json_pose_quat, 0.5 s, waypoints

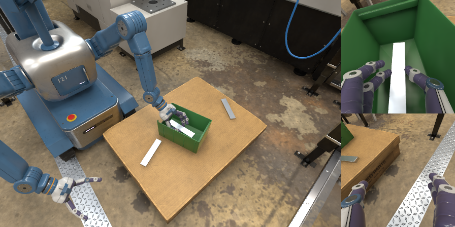R 617 -212 211, 55 50 -67, 57 -81 -13, 126, tips 0 -75 146, 12 74 147, -12 74 147. L 611 310 205, 67 23 -70, 12 -97 -20, 34, tips 0 22 147, 12 -36 147, -12 -21 150. Camera 1011 -132 1047, -46 43 -77, 68 74 0
{"right": {"position": [0.617, -0.212, 0.211], "rotation": [0.180, -0.877, -0.252, -0.367], "gripper": 0.126, "thumb": [0.000, -0.075, 0.146], "index": [0.012, 0.074, 0.147], "middle": [-0.012, 0.074, 0.147]}, "left": {"position": [0.611, 0.310, 0.205], "rotation": [0.119, -0.922, -0.020, -0.368], "gripper": 0.034, "thumb": [0.000, 0.022, 0.147], "index": [0.012, -0.036, 0.147], "middle": [-0.012, -0.021, 0.150]}}

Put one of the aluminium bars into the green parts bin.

{"right": {"position": [0.617, -0.212, 0.212], "rotation": [0.181, -0.876, -0.253, -0.367]}, "left": {"position": [0.610, 0.311, 0.177], "rotation": [0.118, -0.922, -0.020, -0.369], "gripper": 0.019, "thumb": [0.000, 0.013, 0.145], "middle": [-0.012, -0.006, 0.146]}}
